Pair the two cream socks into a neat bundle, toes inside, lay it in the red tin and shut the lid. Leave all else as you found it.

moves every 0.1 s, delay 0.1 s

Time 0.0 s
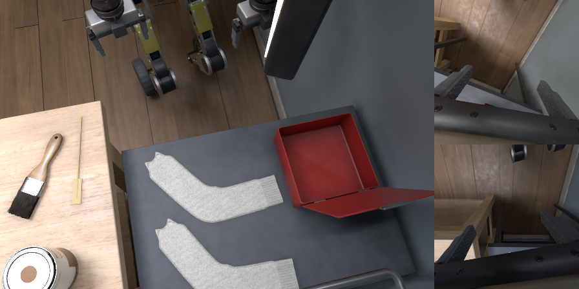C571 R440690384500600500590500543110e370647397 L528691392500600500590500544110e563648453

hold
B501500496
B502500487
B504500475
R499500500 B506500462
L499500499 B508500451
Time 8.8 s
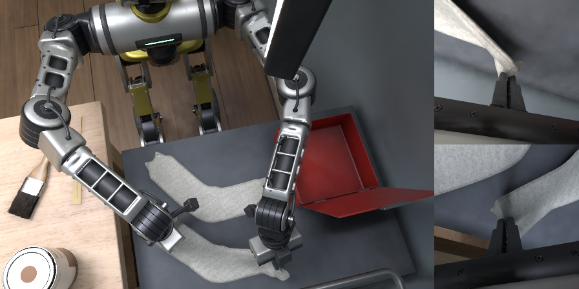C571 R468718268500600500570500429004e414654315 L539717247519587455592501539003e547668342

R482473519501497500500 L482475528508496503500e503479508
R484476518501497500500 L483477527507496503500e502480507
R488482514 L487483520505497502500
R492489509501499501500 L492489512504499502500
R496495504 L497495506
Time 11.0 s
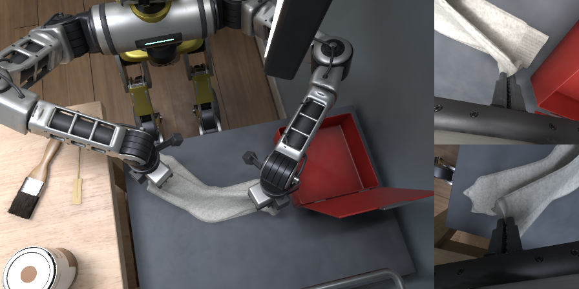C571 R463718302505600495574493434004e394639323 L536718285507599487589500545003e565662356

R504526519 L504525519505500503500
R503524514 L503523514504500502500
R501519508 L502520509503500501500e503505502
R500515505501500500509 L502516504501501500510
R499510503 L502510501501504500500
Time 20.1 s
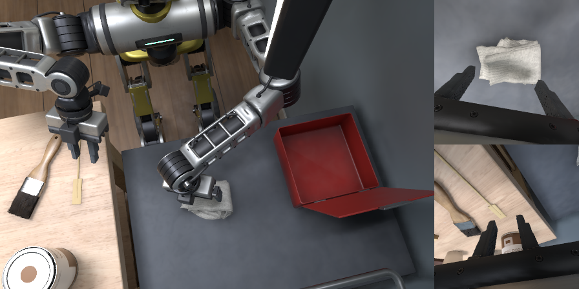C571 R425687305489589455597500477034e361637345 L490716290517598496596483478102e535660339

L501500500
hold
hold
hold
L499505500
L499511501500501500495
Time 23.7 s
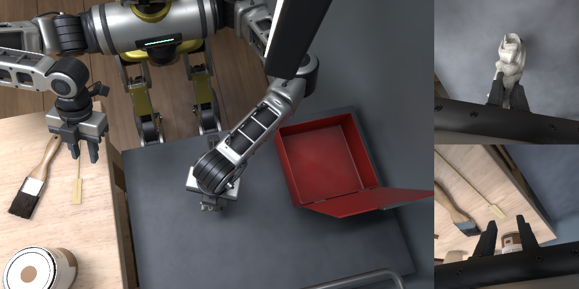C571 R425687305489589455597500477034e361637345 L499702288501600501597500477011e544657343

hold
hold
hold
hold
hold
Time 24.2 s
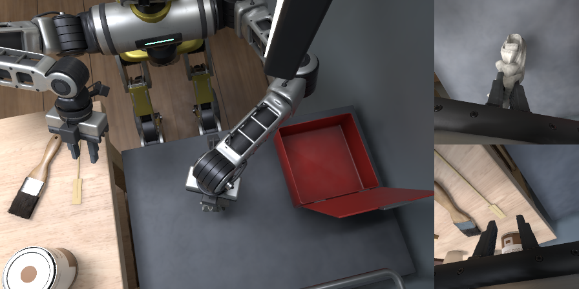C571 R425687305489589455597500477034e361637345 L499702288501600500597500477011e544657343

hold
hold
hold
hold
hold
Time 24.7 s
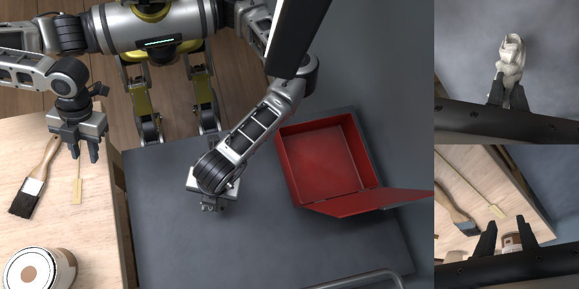C571 R425687305489589455597500477034e361637345 L499702288501600500597500477011e544657343

hold
hold
hold
hold
L507496502500503501500
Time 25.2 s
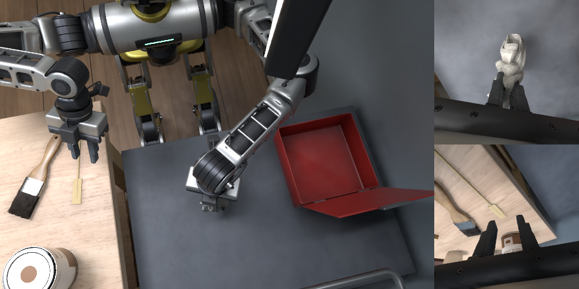C571 R425687305489589455597500477034e361637345 L499702288501600500597500477011e544657343

L515490504500507501500
L526482507500511500500
L535476510501515500500
L542475512502518500500
L545476513502519499500
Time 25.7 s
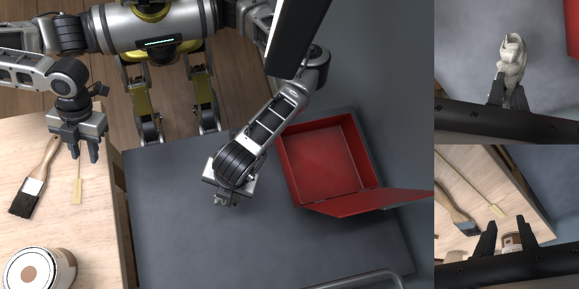C571 R425687305489589455597500477034e361637345 L510695290500600501593500462011e551655348

L548482513502519498500e520489520
L550488514503520497500e518486523
L552493515503520496500e518488524
L553496515504520496500e517493521
L554498514504520496500e515494521
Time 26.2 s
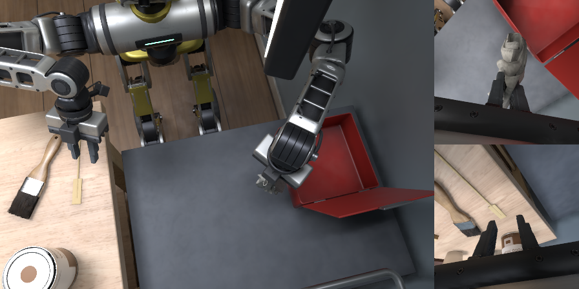C571 R425687305489589455597500477034e361637345 L537686297505600504574499432011e562650359

L553500513504520495500e514497519
L550505512504520495500e514503516
L545514509503520494500
L539528504503519494500
L532538500503518493500
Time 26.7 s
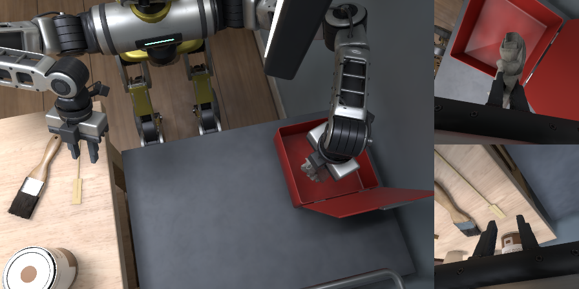C571 R425687305489589455597500477034e361637345 L565688303516599507544499410011e571650368

L524542499502515494500
L515542500501511496500e509514505
L507540503501506498500
L501537506
L498531511
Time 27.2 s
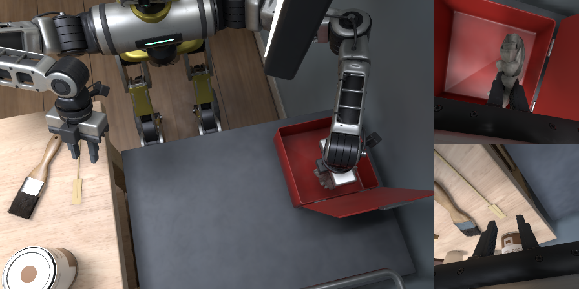C571 R425687305489589455597500477034e361637345 L576710304526596506523500403011e577659371

L496525516
L494520519
L494517520500501500500
L495516519
L496515517500500500510
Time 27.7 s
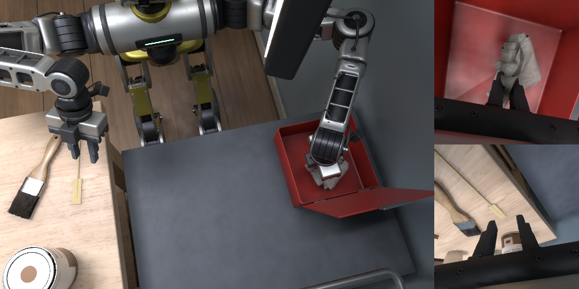C571 R425687305489589455597500477034e361637345 L574724312526596506522500403011e582665378

L496512514500500500505
L496507512500500500526
L497501509
L499495507500500500516
L499486505
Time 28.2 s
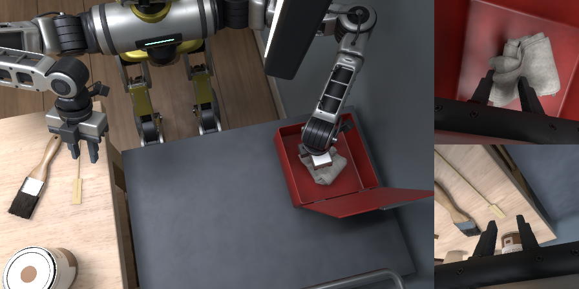C571 R425687305489589455597500477034e361637345 L573729320527596505523499403041e585667383

L499476503
L499464500499499498500
L498456496497498496507
L496451491494498494500
L495449486492497492511e491477493
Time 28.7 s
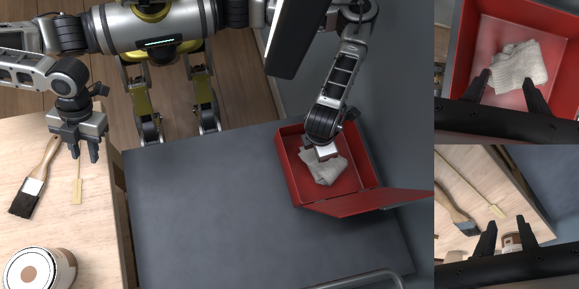C571 R425687305489589455597500477034e361637345 L572713320529596503524496403057e584663385

L494451478489495489500
L493455470486493486514
L492458465484493483500
L492458463482492482513
L492459463482492483500e474477477
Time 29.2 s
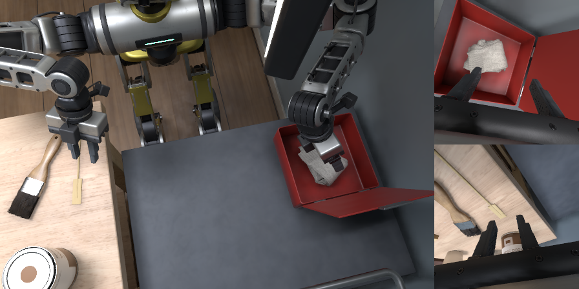C571 R425687305489588455597500477034e361637345 L568687307550585486529468410082e577651377

L492462466484493484505
L494471475488495487500
L497482484492497492500
L499492493496499496500
L500498498
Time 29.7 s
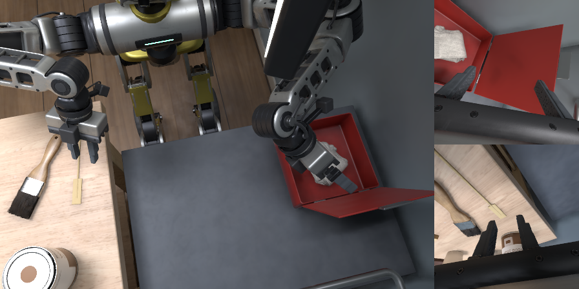C571 R425687305489589455597500477034e361637345 L564670292571565473527439426100e564642367

L500500500
hold
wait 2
L502499497498499498503
L505497493496498496510
L510494488493497493500
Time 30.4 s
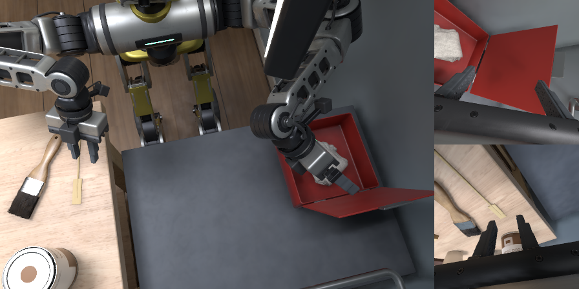C571 R425687305489589455597500477034e361637345 L565669291573562472526437427103e564642366

L514492484490496490500
L515491482488495488500
L516490481487495488500
L517490481488496488500
L517492482490496489500
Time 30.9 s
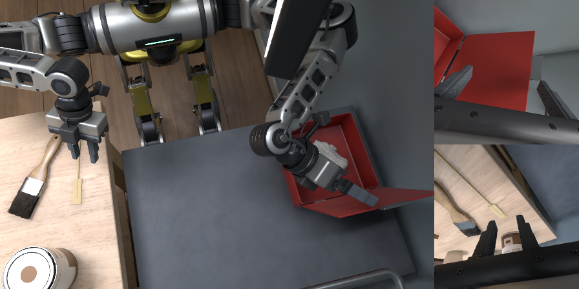C571 R425687305489589455597500477034e361637345 L572665282585542468518420443110e561643362

L519496486492497492500
L520499490495498495478
L517497498499500498500e503499503
L509493506502501500460
L502489517503501502471
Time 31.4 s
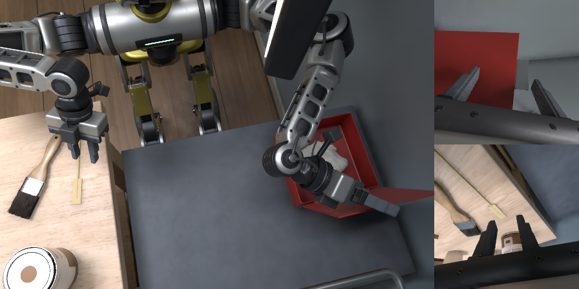C571 R425687305489589455597500477034e361637345 L581662276591527468510412453088e560645359

L497489526505501503480
L494490534506501502500
L493498539507501503490
L491502541507501503500e514494528
L491508542508501503493e514496527
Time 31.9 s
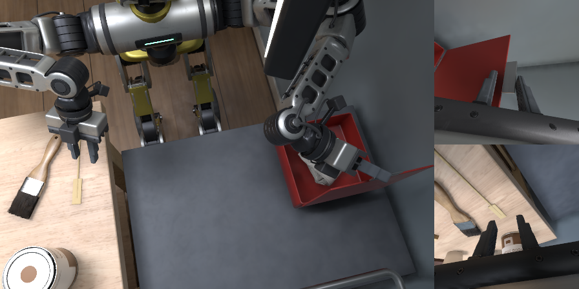C571 R425687305489589455597500477034e361637345 L579656290589533468512416446033e566641370

L490510542507501503500e514500525
L490514542507501503496e512500525
L490519540507501503500e510500524
L490522538507501504503e508498523
L492526535507501504500e507501519
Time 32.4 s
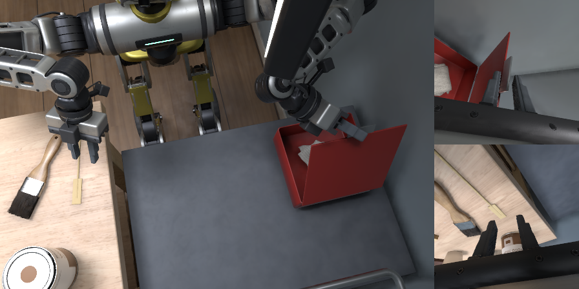C571 R425687305489589455597500477034e361637345 L575663313586541470513425436022e574641384

L493528531507501503520
L494528525507500503500
L495528520506500503510
L495531517506501503500
L496535516506501503500
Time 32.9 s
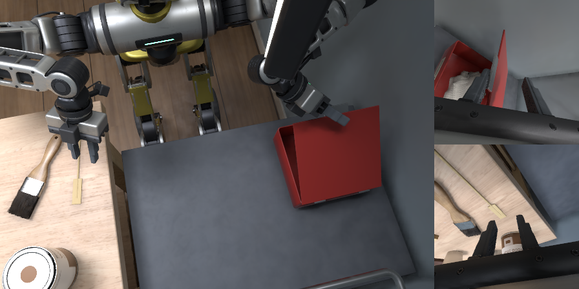C571 R425687305489589455597500477034e361637345 L571678328583549474516434427055e578644391

L497538515507501503500
L497539513506501503500e506511499
L497536510505501503500e503509497
L498532508505501503500e503509496
L499527505504500503500
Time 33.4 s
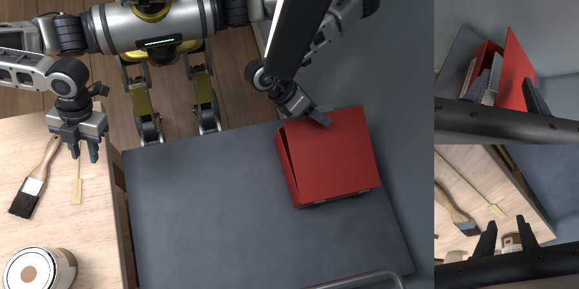C571 R425687305489589455597500477034e361637345 L570698336580556478517443420055e582651390

L500522503503500502500
L499517502
L499513501502501501500
L500508500
L500506500
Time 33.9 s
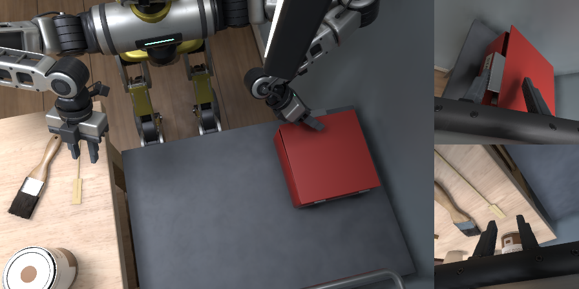C571 R425687305489589455597500477034e361637345 L569709338578559481518448416055e583654388

L500505500
L500504500
L500503500501500500500
L500504500
L499503500
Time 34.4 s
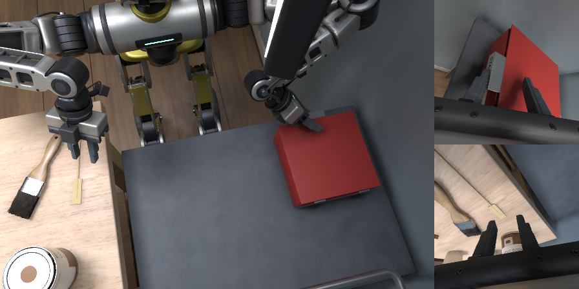C571 R425687305489589455597500477034e361637345 L569712338578560481519449416055e583655387

L498502500
L493497501
L487493502
L480490501
L473490497e482482476
